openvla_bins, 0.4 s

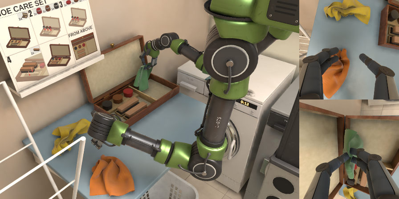R -20 -186 1586, -28 66 70, 79 57 -22, 0, tips 0 -7 143, 12 8 146, -12 7 146. L -180 152 1145, -31 48 82, 60 -57 56, 50, tips 0 34 146, 12 -33 146, -12 -33 147. Base. Camera 1815, -1 -81 -59

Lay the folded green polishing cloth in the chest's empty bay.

125 131 134 128 130 129 0 128 128 128 128 128 128 128 128 128 128 128 128 128 128 128 101 128 128 128 128 128 128 128 128 128 128 128 128
